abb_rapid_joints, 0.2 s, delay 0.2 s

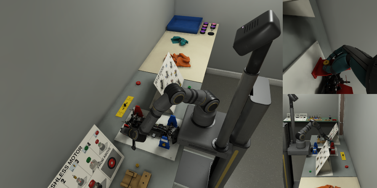R joints -43 50 2 96 97 -54 -77, 502 219 49, 19 -48 -85, 98 -1 22, 10, tips 13 24 104, 15 55 105, 6 38 53. Torso joints 584. Base. Camera 74 822 1066, 32 -66 -68, -92 -39 -6
MoveAbsJ [-43.2,49.6,1.8,95.8,96.8,-54.2,-76.9], vmax, fine, tool0;
g_MoveTo 9.7;
Set_thumb [12.7,24.4,104.3];
Set_index [15.0,55.4,105.3];
Set_middle [5.6,38.1,52.8];
Set_torso [584.0];
Set_base [0.0,0.0,0.0];

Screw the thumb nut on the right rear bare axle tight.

MoveAbsJ [-22.4,63.2,21.7,59.7,133.6,-71.2,-142.3], vmax, fine, tool0;
g_MoveTo 8.9;
Set_thumb [12.7,23.4,104.3];
Set_index [13.1,53.4,105.4];
Set_middle [5.5,36.1,62.8];
Set_base [0.1,-0.1,0.0];
